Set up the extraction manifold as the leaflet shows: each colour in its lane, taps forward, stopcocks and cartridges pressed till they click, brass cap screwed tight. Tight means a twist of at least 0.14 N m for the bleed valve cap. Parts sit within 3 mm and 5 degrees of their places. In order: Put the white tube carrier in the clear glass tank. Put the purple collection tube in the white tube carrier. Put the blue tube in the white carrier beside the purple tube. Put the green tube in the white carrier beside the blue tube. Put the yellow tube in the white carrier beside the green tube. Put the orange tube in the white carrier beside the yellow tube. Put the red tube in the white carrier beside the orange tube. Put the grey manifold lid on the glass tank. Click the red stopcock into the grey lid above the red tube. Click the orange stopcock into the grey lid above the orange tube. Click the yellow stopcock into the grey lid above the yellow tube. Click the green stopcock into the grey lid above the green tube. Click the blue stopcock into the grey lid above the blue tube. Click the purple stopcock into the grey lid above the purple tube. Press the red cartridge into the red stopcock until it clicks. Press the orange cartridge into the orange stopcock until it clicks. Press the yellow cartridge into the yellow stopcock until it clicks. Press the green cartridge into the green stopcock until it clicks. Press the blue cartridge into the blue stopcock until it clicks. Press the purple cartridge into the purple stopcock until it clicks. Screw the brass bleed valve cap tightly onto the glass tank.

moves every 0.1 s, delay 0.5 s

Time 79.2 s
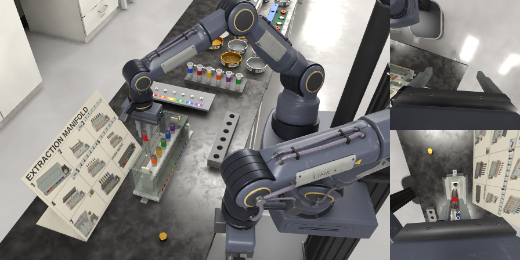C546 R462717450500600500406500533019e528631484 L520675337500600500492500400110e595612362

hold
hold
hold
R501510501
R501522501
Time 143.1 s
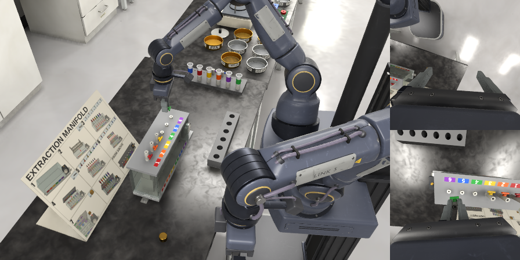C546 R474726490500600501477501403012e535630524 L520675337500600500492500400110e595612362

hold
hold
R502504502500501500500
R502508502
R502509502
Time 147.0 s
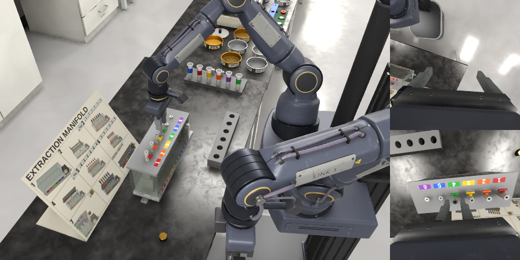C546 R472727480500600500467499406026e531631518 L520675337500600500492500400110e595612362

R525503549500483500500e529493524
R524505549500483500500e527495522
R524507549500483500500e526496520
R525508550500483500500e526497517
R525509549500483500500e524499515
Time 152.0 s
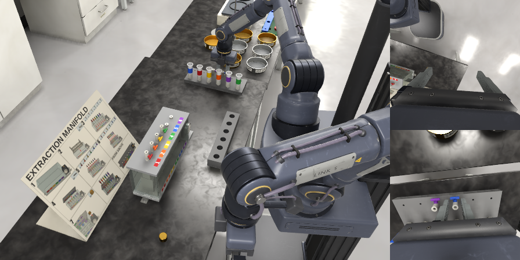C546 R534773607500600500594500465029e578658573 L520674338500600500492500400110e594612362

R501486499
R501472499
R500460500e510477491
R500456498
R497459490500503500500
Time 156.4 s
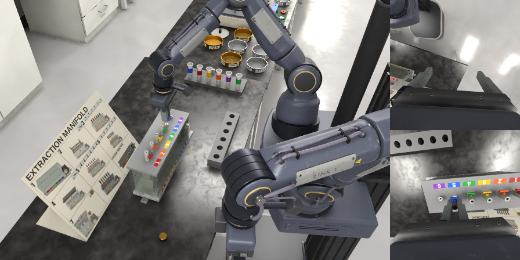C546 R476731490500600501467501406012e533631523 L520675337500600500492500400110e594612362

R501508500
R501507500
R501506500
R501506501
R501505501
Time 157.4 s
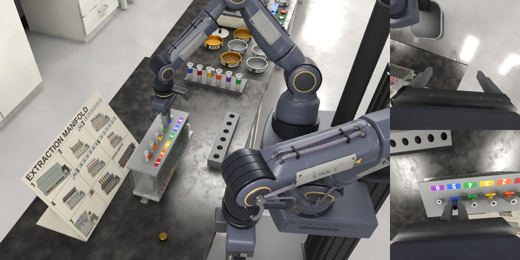C546 R476736490500600500466500406012e531633523 L520675337500600500492500400110e594612362

hold
R501504501
R501499501
R501498501
hold
hold
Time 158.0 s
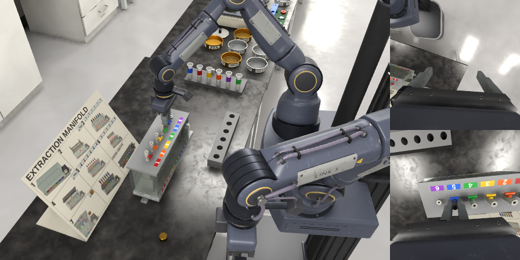C546 R476736490500600500466500406012e531633523 L520675337500600500492500400110e594611362

hold
R501498501500500500514
hold
hold
hold
R501499500
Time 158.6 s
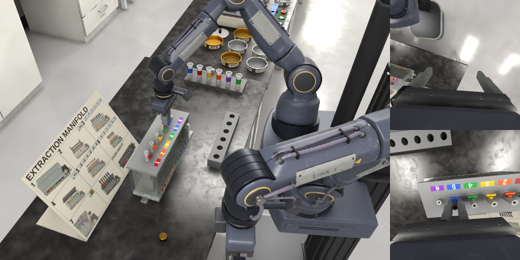C546 R476736490500600500466500406012e531633523 L520675337500600500492500400110e594612362

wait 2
R501487500
R501474501
R503470505500498501500
R505474510500496500503
R510482524500491500500
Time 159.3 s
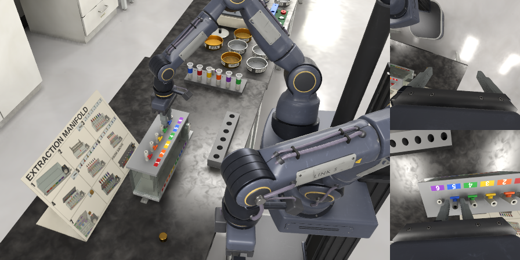C546 R476735490501600500466500406026e532633523 L520675337500600500492500400110e595612362

R515490538500487500500
R519497548500483500500e526496526
R521501550500482500500
R521505551500481500500
R521507550500481500500
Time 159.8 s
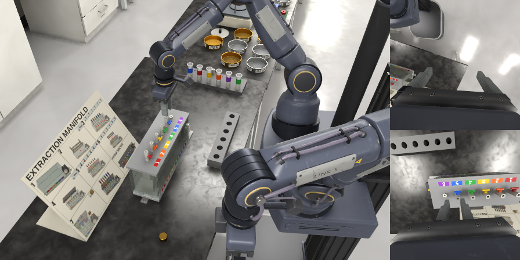C546 R478723494500600500472500404026e539627526 L520675337500600500492500400110e594612362

R520509550500482500500
R520509550500482500500
R521511551501481500500
R520511549501481500500
R519512548500482500500
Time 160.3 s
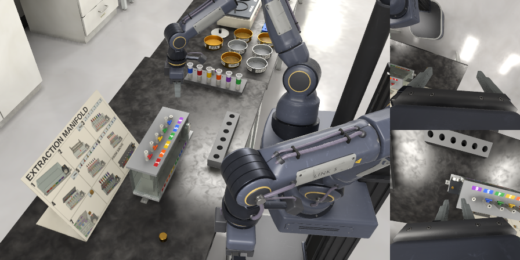C546 R488724520500600499505499400029e553625538 L520674337500600500492500400110e594612362

R520513550500482500500e515509519
R521514550500481500500
R520514549501482500500
R520515548501482500500
R519516548500482500500
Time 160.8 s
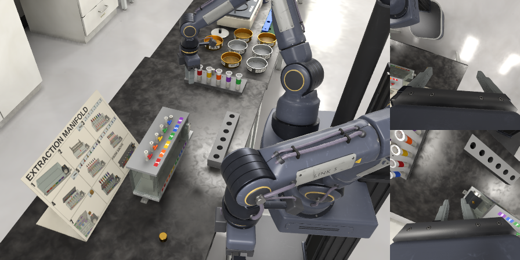C546 R498730547500600499538499407029e563627546 L520675337500600500492500400110e594612362

R520517548500482500500
R520517549500482500500
R520518548501482501500
R519520547501482501500
R518522545501483500500e509529521
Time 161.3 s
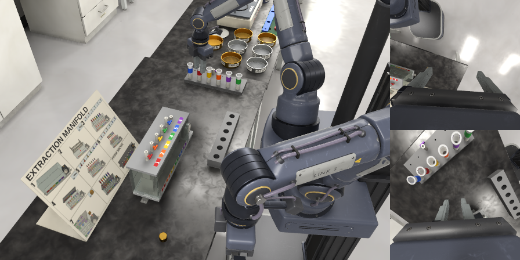C546 R509738573500600499566499425029e569633556 L520675337500600500492500400110e594612362

R518524543500484500500
R516526537500486500500
R512526529501489500500
R506526516501494500500
R502523505
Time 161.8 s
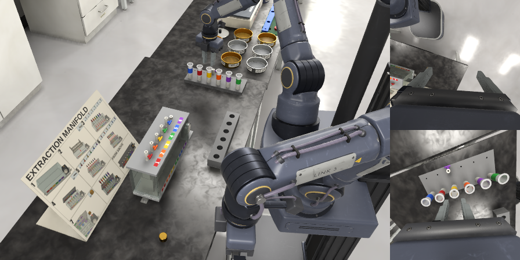C546 R519749598500600499587500450029e574645566 L520674338500600500492500400110e594612362

R500514500
hold
R501499499
hold
hold
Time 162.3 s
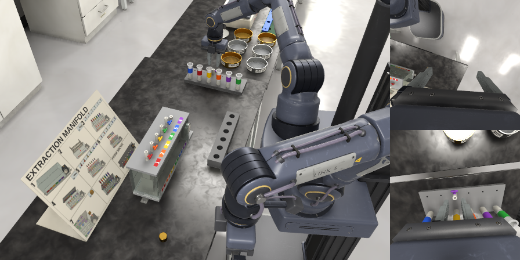C546 R524763611500600499593499464029e575659573 L520674338500600500492500400110e594612362

hold
hold
R500498498
hold
R501499499
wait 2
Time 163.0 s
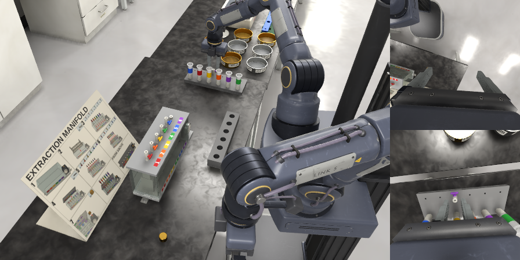C546 R524764611500600500593499464029e575660573 L520674338500600500492500400110e594612362

R500508500500499501500
R500517500
R501521500
R501518500
R501511499
hold
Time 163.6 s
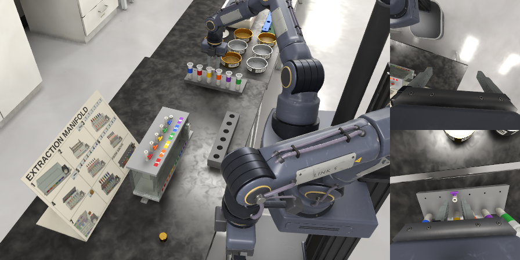C546 R523765611500600500594500465029e574660573 L520674338500600500492500400110e594612362

hold
R501499500501500500471
hold
hold
hold
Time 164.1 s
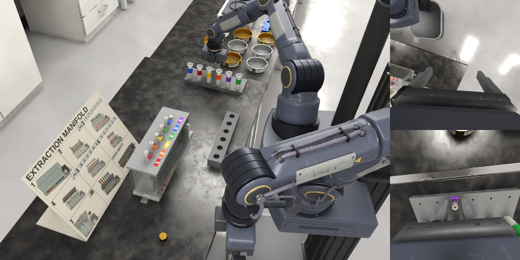C546 R524773611500600499594500465029e573665575 L520674338500600500492500400110e594612362

hold
hold
hold
hold
R501485499
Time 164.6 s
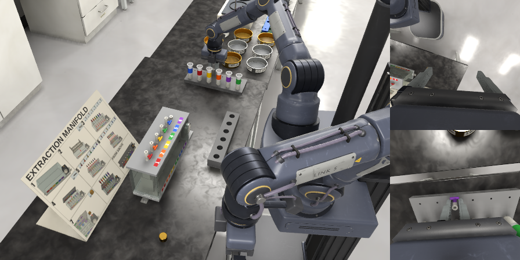C546 R524773611500600500594500465012e573665575 L520674338500600500492500400110e594612362

R501471499
R501459499
R500454497
R496456488499504500500
R492463477499509500500e503473487
R487470466500514500500
R484473457500517500500
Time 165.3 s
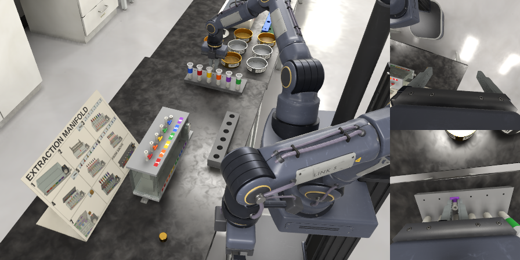C546 R524763611500600501594501465012e575658572 L520674338500600500492500400110e594612362

R482476452500519500500
R482479451499519500500
R482481451499519500500
R482483451500519500500
R482485451500520500500
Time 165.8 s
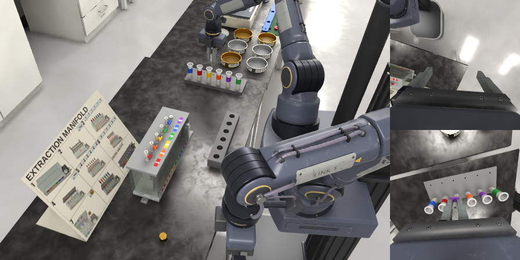C546 R518744597499600501586501448012e575642564 L520674338500600500492500400110e594612362

R482486451499520500500
R482487451499520500500e489491487
R481488451500520500500
R482490452500519500500
R482490451500519500500
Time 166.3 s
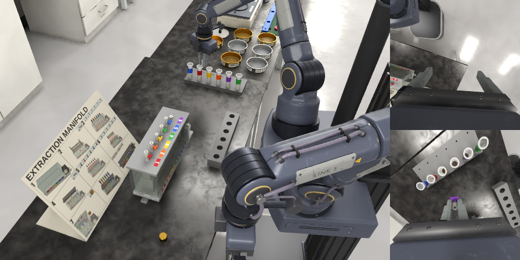C546 R508735572499600501562501422012e570631553 L520674337500600500492500400110e594612362

R483491452500519500500
R483492452499519500500
R482493451499520500500
R482494452499520500500
R482496452500520500500e477503486
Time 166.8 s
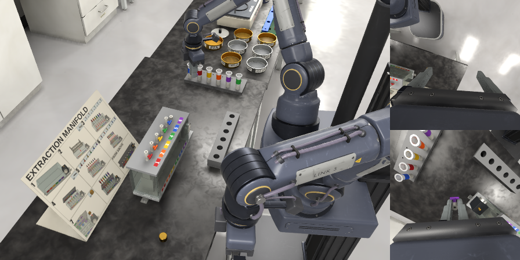C546 R498729546500600501531501405012e563626546 L520674337500600500492500400110e594612362

R482498451500519501500
R483502453500519501500
R483505455499518501500
R488511467499514500500
R492514477500509500500
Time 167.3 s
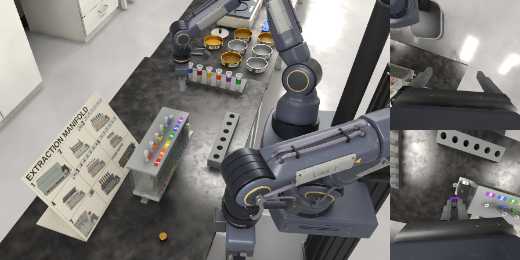C546 R488726520501600501495501400012e552626538 L520675337500600500492500400110e594612362

R497509490500504500500
R500503497
hold
hold
hold
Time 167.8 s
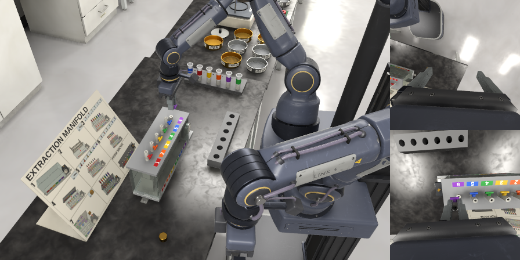C546 R480730500501600500468501405012e539629529 L520675337500600500492500400110e594612362

hold
R501499501
hold
R501500501
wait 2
R501499501
R501501501500501501500
R500505500
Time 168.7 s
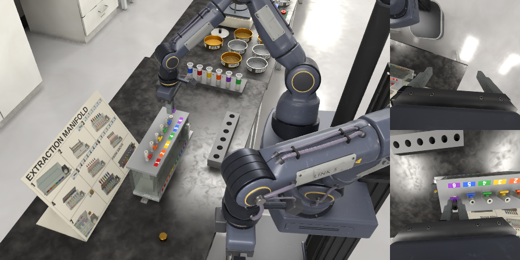C546 R480731499500600500467500406012e538630529 L520675337500600500492500400110e594612362

R500508500
R501507500500501500500
R502506501
R501506500
R501505500
hold
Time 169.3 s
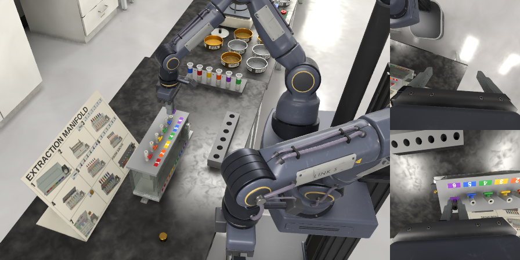C546 R479733500500600500466500406012e537630528 L520675337500600500492500400110e594612362

hold
R501506501
R501510501
R501511501
R501509501
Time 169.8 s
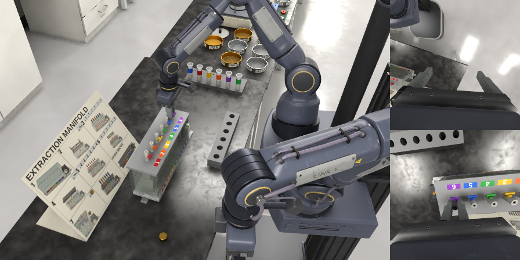C546 R479736500500600500466500406012e536631528 L520675337500600500492500400110e594612362

R501504501
R501499501
R501498501
hold
hold
hold
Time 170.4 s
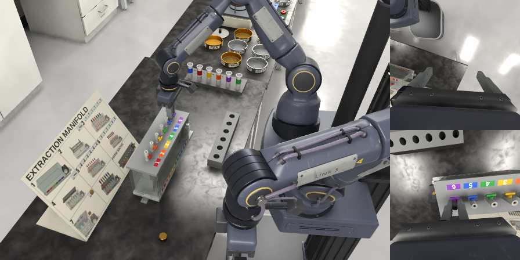C546 R479736499500600500466500406012e536631528 L520675337500600500492500400110e594612362

R501497501500500500514
hold
R501498501
hold
hold
hold
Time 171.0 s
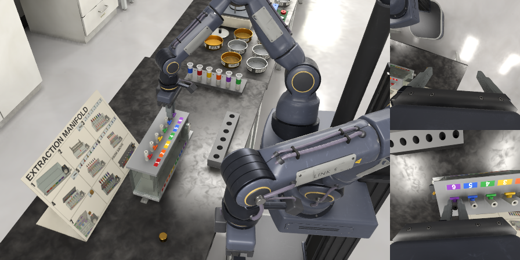C546 R479736499500600500466500406012e536631528 L520675337500600500492500400110e594612362

hold
hold
hold
R501487500
R501474501e512492503
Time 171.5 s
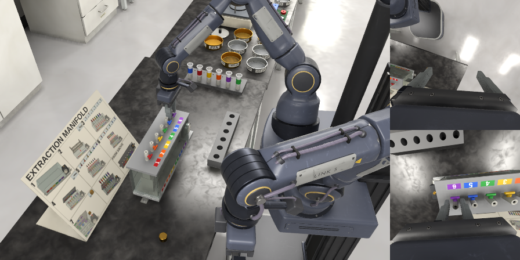C546 R479735500500600500466500406026e537631528 L520675337500600500492500400110e595612362

R502469504500500501500e516490505
R504475511500500500516
R508482526500500500500
R511490539
R514496549
R515501552
R516505554
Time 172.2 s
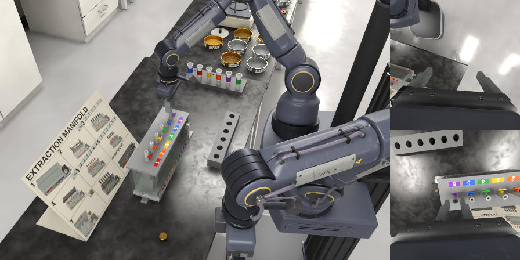C546 R480726501499600500466500406026e542627530 L520675337500600500492500400110e595612362

R515508554
R515510552
R515510551
R515511553e511507517
R514512551
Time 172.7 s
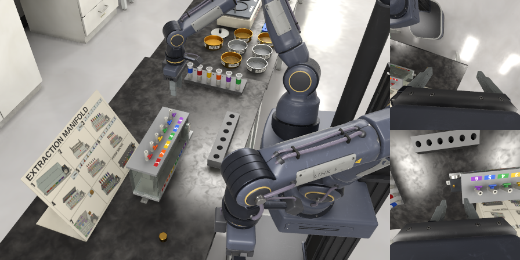C546 R486723523499600500466500406042e554624537 L520674337500600500492500400110e594612362

R515514551
R514514550
R515516550
R514516549
R515518549
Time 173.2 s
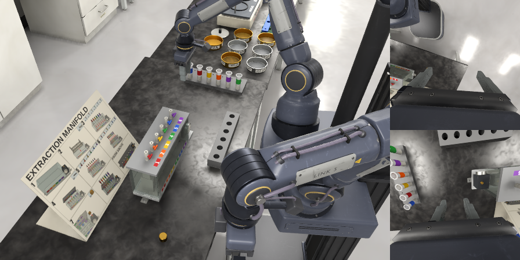C546 R494728551499600500466500406042e560628546 L520674337500600500492500400110e594612362

R514520549
R514523546
R512523541e502526520
R509523530
R507521519
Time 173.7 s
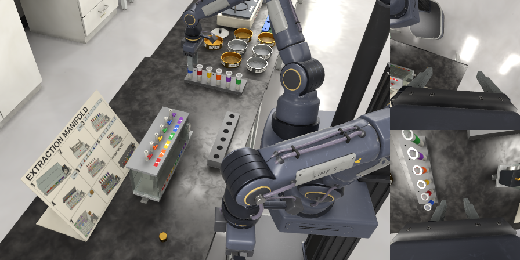C546 R501737578500600500466500406042e561635554 L520674337500600500492500400110e594612362

R503512508
hold
hold
R501499498500501500500
R501499499
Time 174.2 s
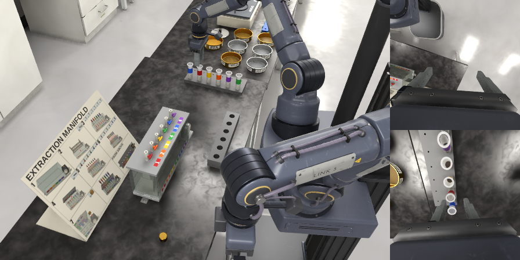C546 R507750599500600499466499406042e561648563 L520674338500600500492500400110e594612362

hold
hold
hold
R501499499
R501499498
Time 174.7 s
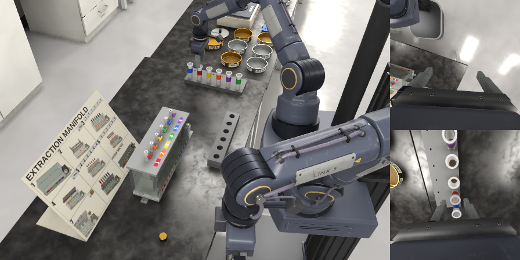C546 R507752600500600500465500406042e561648564 L520674338500600500492500400110e594612362

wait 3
R500506500
R500514500
R500518500
R501515501
R501509500
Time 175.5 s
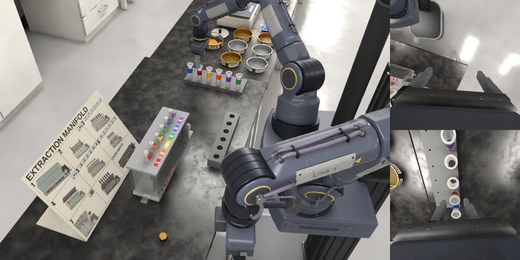C546 R507752600500600500465500406042e561648564 L520674338500600500492500400110e594612362

hold
hold
R501499500501500500460
R501499500501500500460
R501499499500500500460
